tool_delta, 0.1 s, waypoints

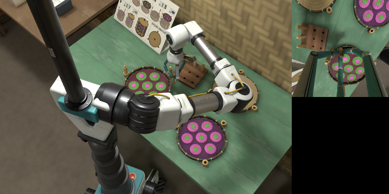R 79 1323 962, 0 100 1, -79 1 -61, 12, tips 0 -10 199, 12 7 199, -12 7 199. Base. Camera 1494, -4 84 54, 100 5 0

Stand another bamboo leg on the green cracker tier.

R504575491499500499488t500513495i484491493m517490493 B500499500
